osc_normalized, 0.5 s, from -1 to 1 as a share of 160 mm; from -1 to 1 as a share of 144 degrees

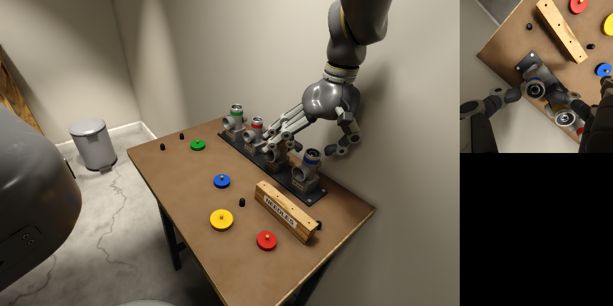R 601 -193 131, -1 2 -100, -47 88 2, 50, tips 0 -38 160, 30 117 163, 0 36 163, -30 117 163. Camera 118 -279 458, 65 45 -61, 58 -81 3

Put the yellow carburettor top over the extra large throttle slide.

[-0.128, 0.068, 0.097, 0.000, 0.000, 0.000, 0.32, 0.000, 0.000, 0.000, 0.000, 0.010, -0.006, 0.000, 0.000, 0.000, 0.000, 0.013, -0.003]
